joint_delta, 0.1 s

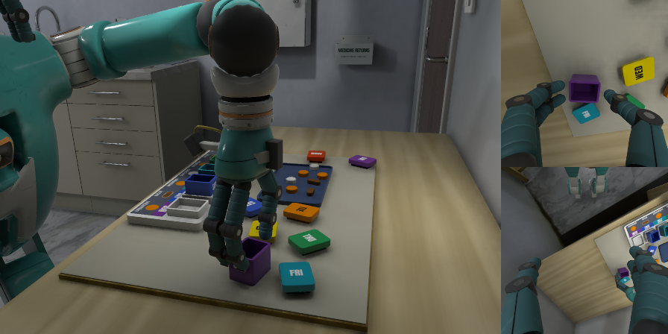R joints 153 54 -77 99 131 -101 -6, 371 -36 307, 0 0 -100, 0 100 0, 126, tips 0 -75 146, 12 74 147, -12 74 147. L joints 119 55 -86 75 -78 86 147, 609 167 54, 0 0 -100, -20 98 0, 57, tips 0 38 145, 12 -37 147, -12 -36 147. Torso joints 385. Base. Camera 923 -162 310, -65 69 -33, 73 68 -3

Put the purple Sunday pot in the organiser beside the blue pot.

L493499498503495492502501t500500500i500500500m500500500
